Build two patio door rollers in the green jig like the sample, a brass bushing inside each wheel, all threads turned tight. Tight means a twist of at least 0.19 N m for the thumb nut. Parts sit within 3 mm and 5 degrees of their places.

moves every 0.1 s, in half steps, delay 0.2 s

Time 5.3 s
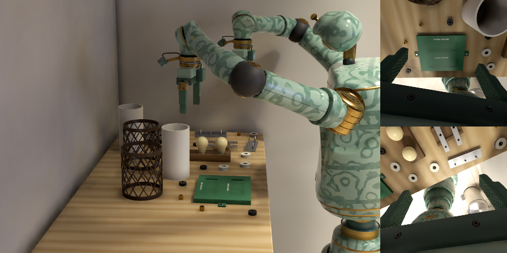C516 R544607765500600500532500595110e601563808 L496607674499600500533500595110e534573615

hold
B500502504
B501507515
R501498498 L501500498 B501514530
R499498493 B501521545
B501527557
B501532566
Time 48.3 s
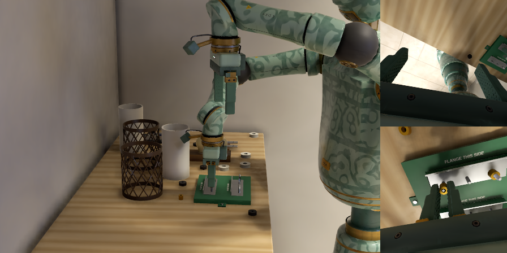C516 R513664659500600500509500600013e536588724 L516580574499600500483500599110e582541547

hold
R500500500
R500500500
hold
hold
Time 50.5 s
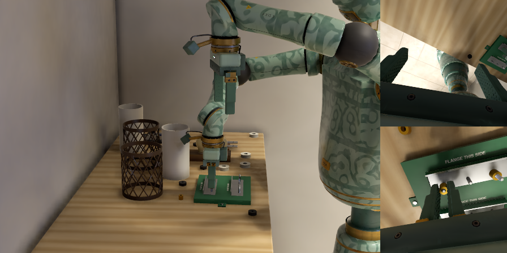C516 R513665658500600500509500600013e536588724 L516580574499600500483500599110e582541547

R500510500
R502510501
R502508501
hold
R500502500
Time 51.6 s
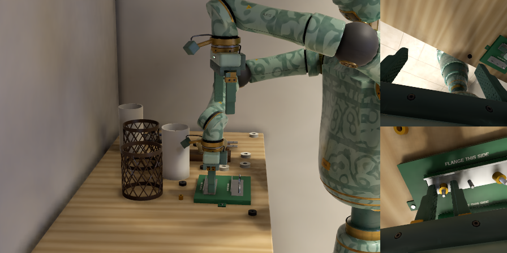C516 R513668658500600500510500600022e536590723 L516580574499600500483500599110e582541547

R502488501
R500468500
R498452499500500500512
R492452499
R473462492500496500500
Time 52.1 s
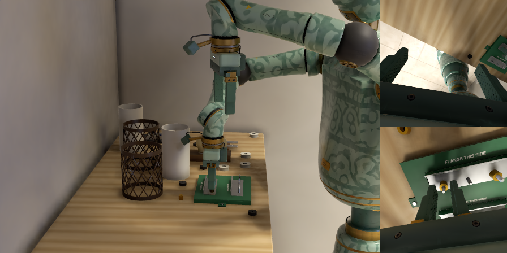C516 R513661658500600500509500600034e536586724 L516580574499600500483500599110e582541547

R432476481500492500500
R404490471501490498500
R402502470500490500500
R421514476499492502500
R453526488499494502500
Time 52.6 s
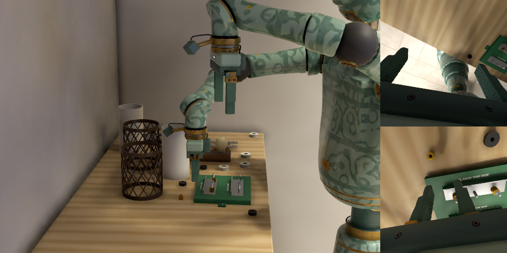C516 R496657653501600500503500600034e535584711 L516580574499600500483500599110e582541547

R480528496
R494518499
hold
hold
hold
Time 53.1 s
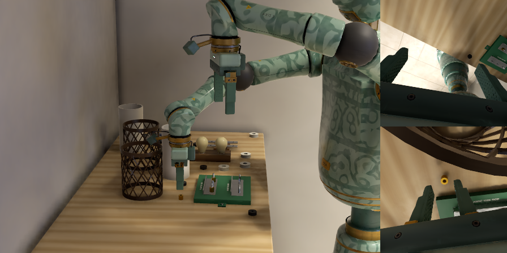C516 R489662652500600500500500600034e536588703 L516580574499600500483500599110e582541547

R504522502
R505544502
R505548502
R502532501
R502518501
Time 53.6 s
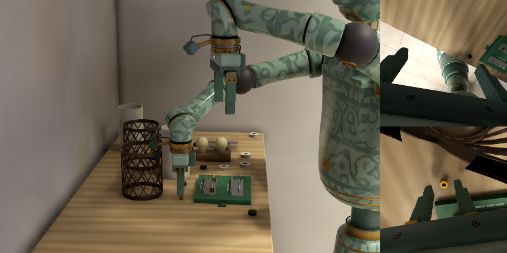C516 R490669652500600500501500600034e537592702 L516580574499600500483500599110e582541547

R500510500500500500473
hold
hold
hold
R502496501
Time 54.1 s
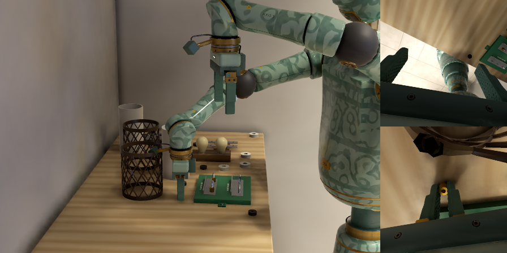C516 R490672652500600500501500600013e538594701 L516580574499600500483500599110e582541547

R502480501
R504460502
R512436507500502500500
R526422516
R550434531500504500500e489458580
R575458542501504498500
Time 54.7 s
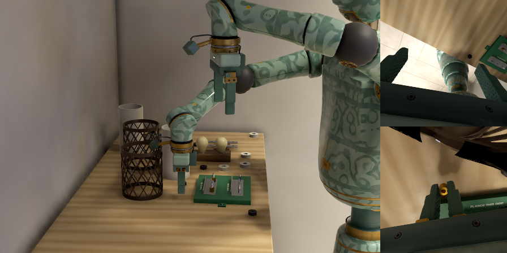C516 R492660653500600500501500600013e535586709 L516580574499600500483500599110e582541547

R595480553501506498500
R607490560501506498500
R611500565499506497500
R611504565499506497500
R603514559501506498500
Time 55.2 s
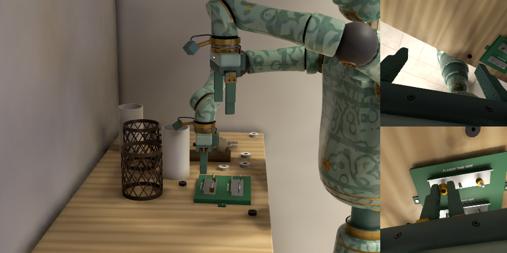C516 R516654667499600500506500600013e537581734 L516580574499600500483500599110e582541547

R589520550501504498500
R560524533
R530522516
R513514506
hold
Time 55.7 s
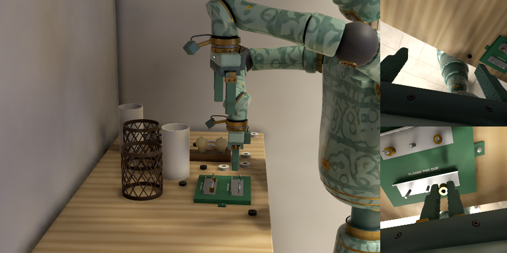C516 R534658677499600500509500600013e541583746 L516580574499600500483500599110e582541547

hold
hold
R503500499
R507502499
R510504498
R510506498
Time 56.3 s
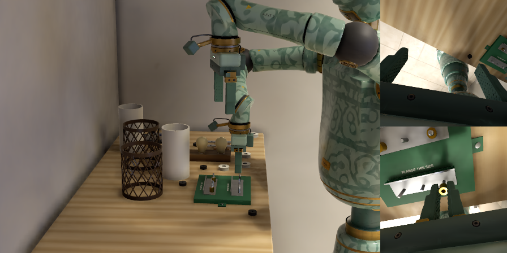C516 R535660678500600500509500600013e541583746 L516580574499600500483500599110e582541547

R506508501
R502510501
R500508500
R500506500
R500506500
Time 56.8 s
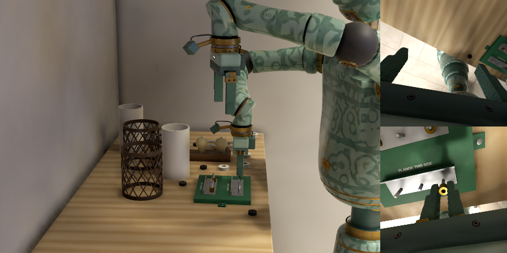C516 R536662677500600500509500600013e541585746 L516580574499600500483500599110e582541547

R500508500
R502510501
R502510501
R502508501
R502506501
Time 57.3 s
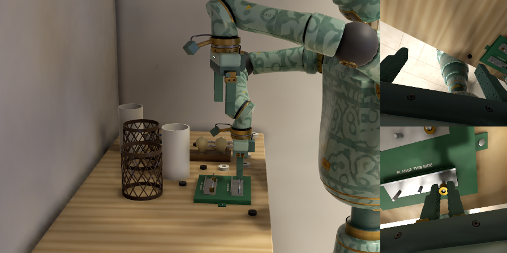C516 R536665677500600500509500600013e542586746 L516580574499600500483500599110e582541547

R500506500
R500506500
R500508500
R502510501
R502510501
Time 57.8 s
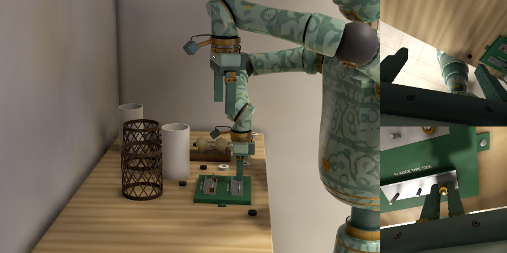C516 R536667677500600500509500600013e542587745 L516580574499600500483500599110e582541547

R500506500
R500502500
hold
hold
R502500501500502500510
R502500501500502500509
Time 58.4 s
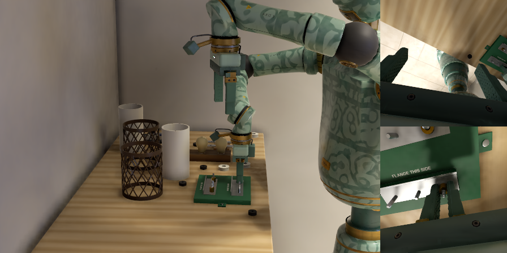C516 R536668677500600500509500600014e542588745 L516580574499600500483500599110e582541547

R500500500500500500500
hold
R500488500
R502468501
R497446503500504500512e501474513
R489428510500512500500e504464521
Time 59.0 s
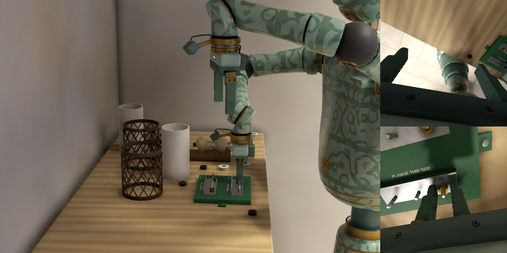C516 R536665677500600500509500600022e542587746 L516580574499600500483500599110e582541547

R468428532500532500500e513468534
R445442561501554498500
R435464583501572498500
R443480595500582500500
R458490600502584501500
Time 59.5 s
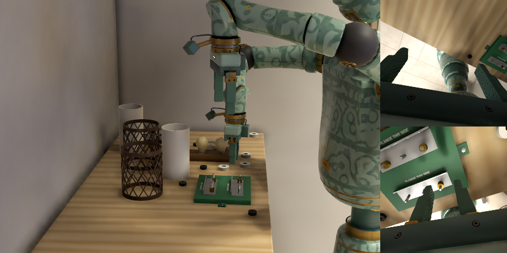C516 R528651686500600500537500593034e546580756 L516580574499600500483500599110e582541547

R472494599502586501500
R478498595502586501500
R478500595502584501500
R467502590502584501500
R452504579500586500500
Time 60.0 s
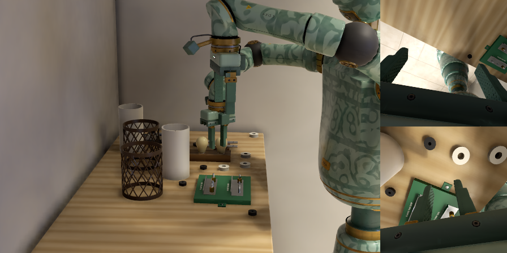C516 R518649711500600500591500541034e559580772 L516580574499600500483500599110e582541547

R428508560500586500500
R404512534502584501500
R394522512502580501500
R396538498501570503500
R419548495501552503500
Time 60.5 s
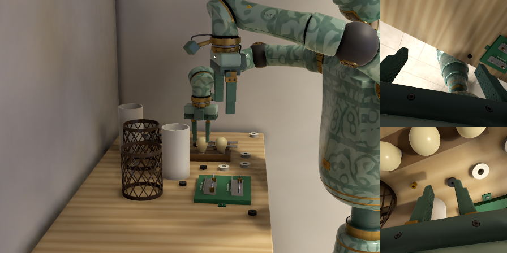C516 R500651727501600500594499465034e555583768 L516580574499600500483500599110e582541547

R454550495501528503500
R482536496501510503500
R497518497
hold
R501500498
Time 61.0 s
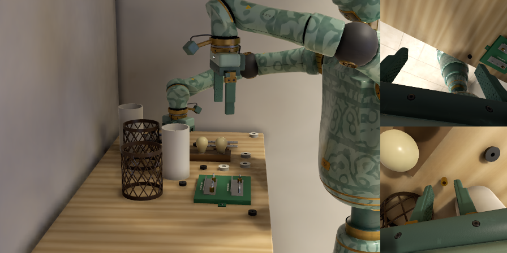C516 R486662727501600500577499437034e549589758 L516580574499600500483500599110e582541547

hold
R500512500
R498536499
R499548497
R501540498
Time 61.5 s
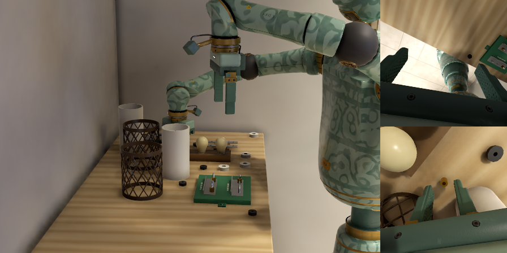C516 R486667726500600500578499437034e549591757 L516580574499600500483500599110e582541547

R500524500
R502512501
R501506498502500501473
hold
R500498500500500500500
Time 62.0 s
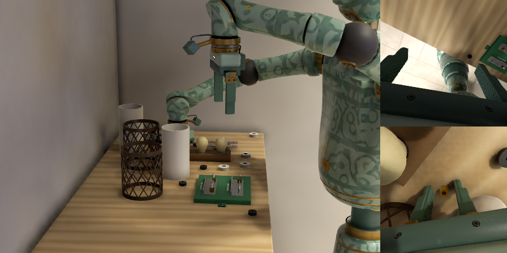C516 R486672726500600500578500437023e548595755 L516580574499600500483500599110e582541547

R502498501
R502486501
R503466499500498500500
R503434497500490500500
R511402494500476500500
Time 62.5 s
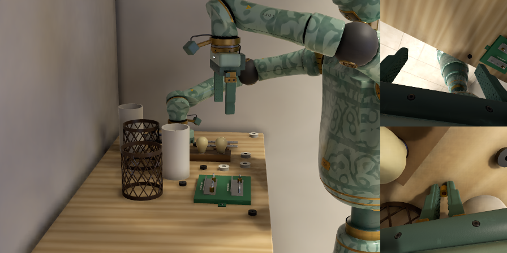C516 R486669726500600500578500437013e548593756 L516580574499600500483500599110e582541547

R526386485500460500500
R550386472498448499500
R574412456499440497500
R595446439501434498500
R604472423501428498500
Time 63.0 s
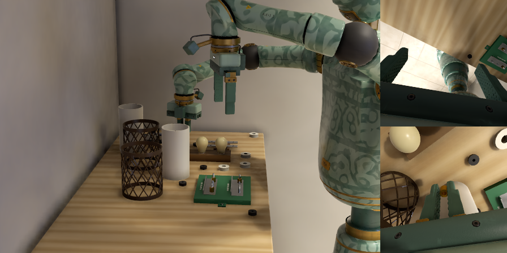C516 R498642719499600500597501475013e552579765 L516580574499600500483500599110e582541547

R601486411499422497500
R592492401499420497500
R583498390499420497500
R571502383499420497500
R560506378499422497500
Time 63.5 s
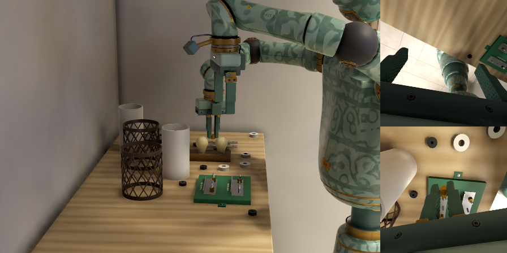C516 R520639697499600500593501537013e550577763 L516580574499600500483500599110e582541547

R548512372500426500500
R535520371500432500500
R523542383498440499500
R516574404498448499500
R510586437498462499500
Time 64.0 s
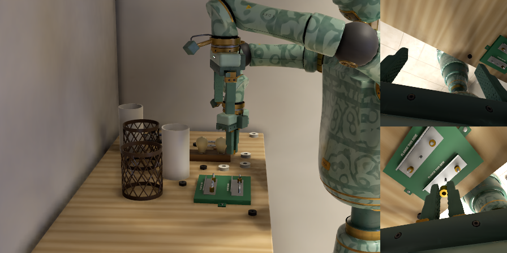C516 R531644666500600501553499585013e537578737 L516580574499600500483500599110e582541547

R505574469497478501500
R502548490
hold
hold
R500500500
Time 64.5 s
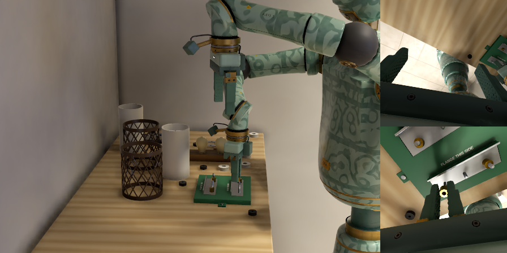C516 R532660657500600500537500593013e536586727 L516580574499600500483500599110e582541547

hold
R503502499
R507502499
R511504496
R511504496
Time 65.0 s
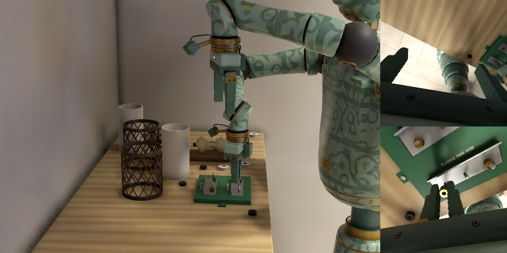C516 R532660657500600500537500593013e536587727 L516580574499600500483500599110e582541547

R507506499
R502508501
R500510500
R500508500
R502506501
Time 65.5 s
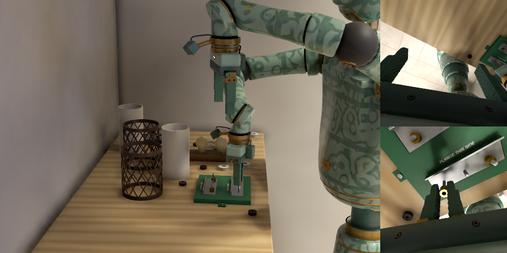C516 R533662657500600500537500593013e536588726 L516580574499600500483500599110e582541547

R502506501
R502508501
R500510500
R500510500
R502508501
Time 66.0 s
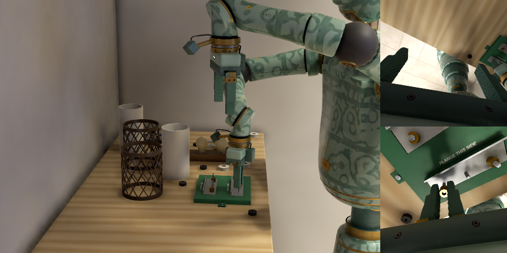C516 R533665657500600500537500593013e537589726 L516580574499600500483500599110e582541547

R502500501
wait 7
R502502501
hold
hold
R501502503
R499502502
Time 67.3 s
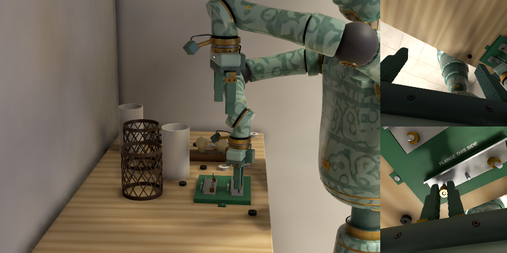C516 R534665657500600500537500593013e537589726 L516580574499600500483500599110e582541547

hold
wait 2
R501498498
hold
hold
R502502501
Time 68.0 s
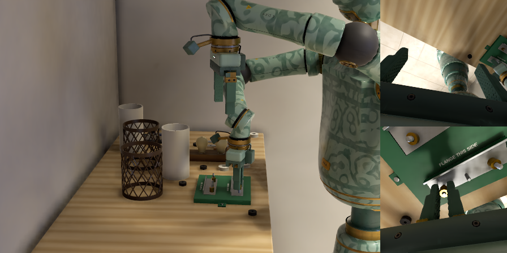C516 R533665657500600500537500593013e537590726 L516580574499600500483500599110e582541547

R502504501
R502506501
R502506501
R502508501
R500510500
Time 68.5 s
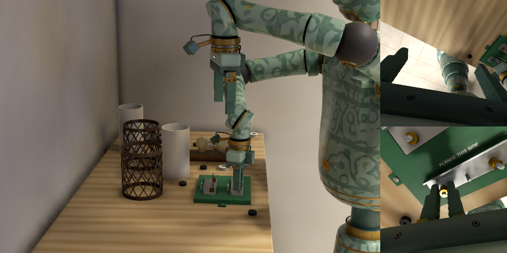C516 R533666657500600500537500593013e537590726 L516580574499600500483500599110e582541547

R500510500
hold
R502502501
hold
hold
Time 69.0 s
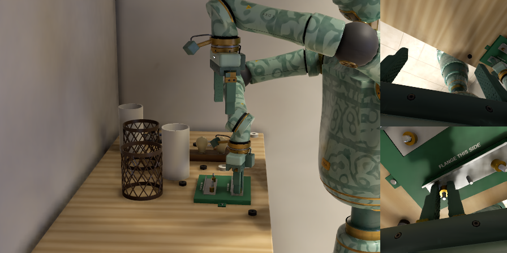C516 R533668657500600500537500593013e537591726 L516580574499600500483500599110e582541547

R500500500500500500510
R500500500500500500509
hold
hold
R502490501
R502470501
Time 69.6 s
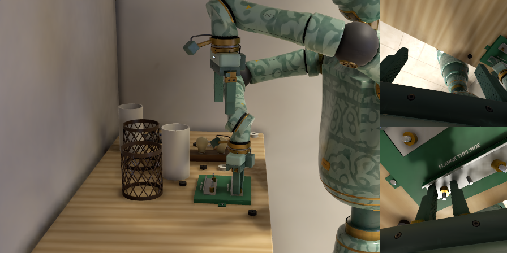C516 R533668657500600500537500593022e537592726 L516580574499600500483500599110e582541547

R500454504
R500454511
R495462535500500500534
R489468580500498500500
R484474620
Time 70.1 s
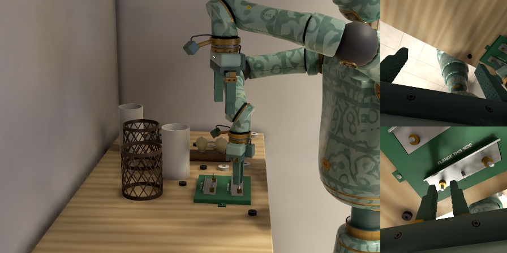C516 R533658662499600500537500593045e537585730 L516580574499600500483500599110e582541547

R483484637501496498500
R483492643
R483500641503496499500
R485508638
R486518631
